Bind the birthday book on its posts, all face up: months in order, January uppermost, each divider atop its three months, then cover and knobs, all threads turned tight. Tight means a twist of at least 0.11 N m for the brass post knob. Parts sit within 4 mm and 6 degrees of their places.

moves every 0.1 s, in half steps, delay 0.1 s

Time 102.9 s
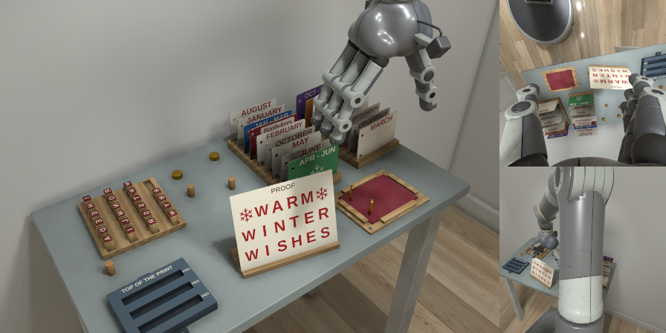C537 R549596414500600500407500464152t500408676i530590678m500590678r470590678e630471404

hold
Ri500503499r500503499
Ri500513494r500513494
Ri500520490r500520490
Ri500527483r500527483
Ri500521485r500521485
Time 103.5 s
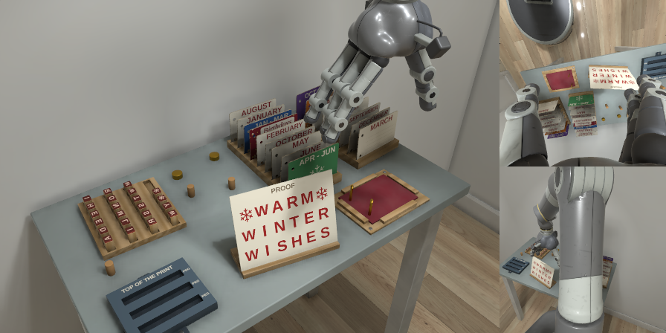C537 R549596414500600500407500464152t500408676i530606671m500590678r470606671e630471404

Ri500514489r500514489
Ri500507494r500507494
hold
Rt500501500m500499500
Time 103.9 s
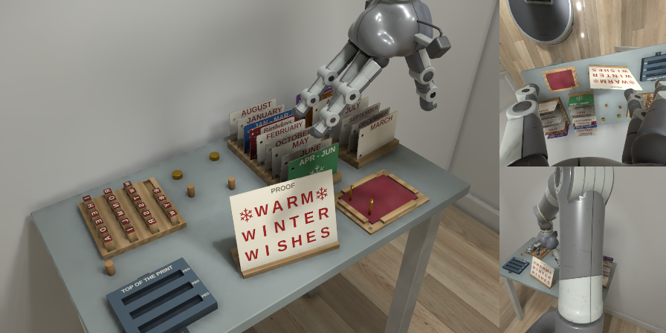C537 R549596414500600500407500464152t500407676i530624658m500590678r470624658e630471404

R501502510500498500500t500505500m500495500
R502504529500496500500
R504506553500494500500t500504500m500496500
R504510576500490500500t500502501i500500501m500496501r500500501
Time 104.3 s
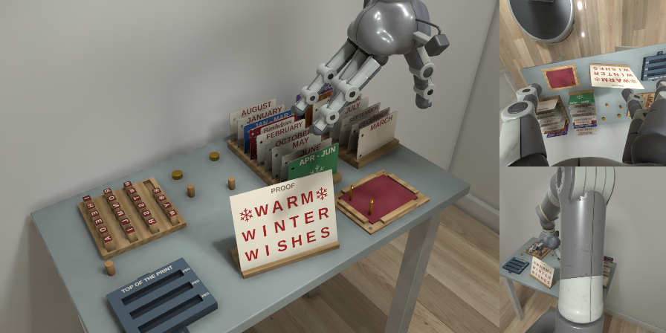C537 R549596418500600500408500462150t500412676i530625657m500585678r470625657e630472405

R504512591500488500500t500512503i500495505m500481504r500495505
R507514598500488500500t500503501i500499501m500494501r500499501
R507514598500488500500t500511503i500497503m500484503r500497503
R505514599500486500500t500496498i500503497m500510497r500503497
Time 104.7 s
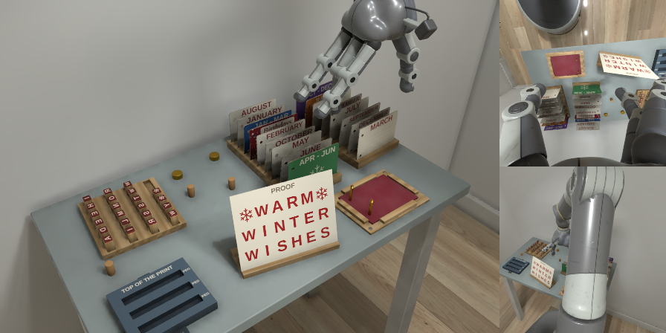C537 R551599438500600500412500453132t500418678i530622660m500574681r470622660e630475414

R504514597501486502500
R505512593501488502500
R506510575502492499500
R505508557502494499500
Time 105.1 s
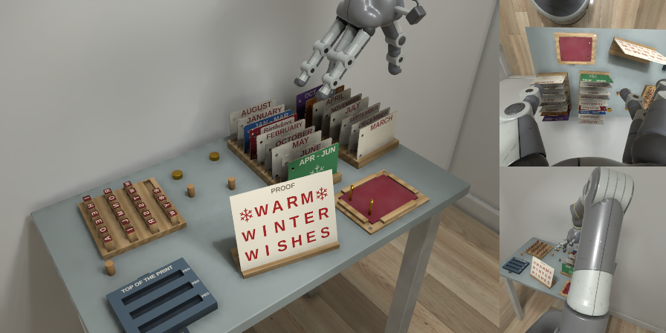C537 R552602459500600499417500445144t500415677i530624657m500582678r470624657e629480424

R502504533
hold
hold
hold
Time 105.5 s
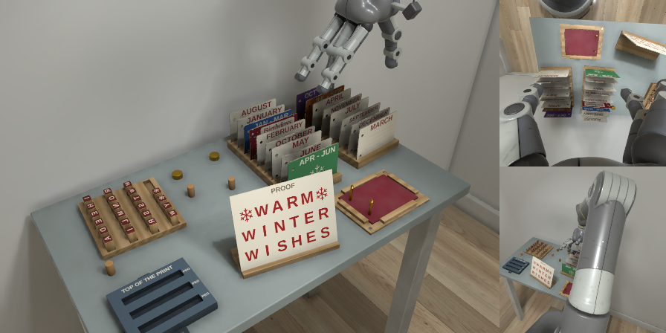C537 R552603465500600500418500443145t500414676i530625657m500583678r470625657e628483428

R500500500500498500500
R502500501
R502500501
B500500501
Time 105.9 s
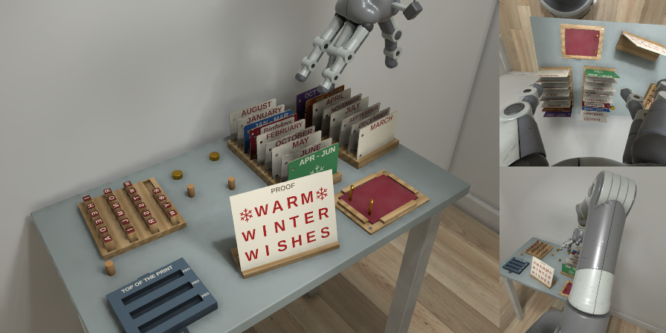C537 R552603465500600500418500442145t500414676i530625657m500583678r470625657e628483428

R500500500500502500500 B500500503
R501500502 B500500504
R503500503 B500500504
R506500505 B500500504
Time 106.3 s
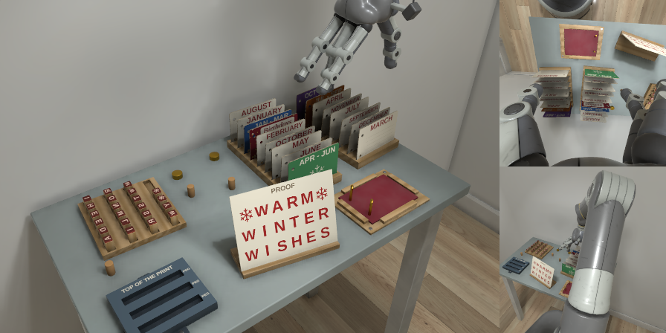C537 R551603464500600500418500442145t500414676i530625657m500583678r470625657e628483428

R506500507500502500500 B500500505
R507500508 B500500506
R507500508500502500500 B500500507
R507500508 B500500507
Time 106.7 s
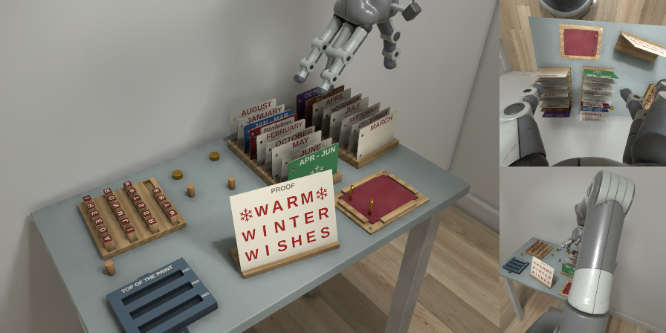C537 R551603464500600500419500442145t500414676i530625657m500583678r470625657e628483427

R510498512500502500500 B500500507
R510498514500504500500 B500500508
R510500514 B500500509
R510500514500502500500 B500500510
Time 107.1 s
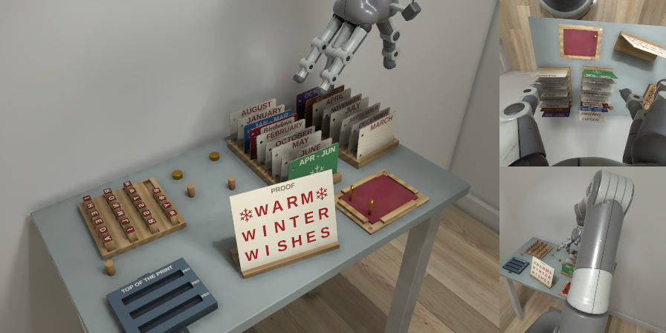C537 R551603463500600500419500442145t500414676i530625657m500583678r470625657e627483427

R513500515500504500500 B500500510
R513500517500504500500 B500500511
R513500517500504500500 B500500512
R514500519500504500500 B500500512
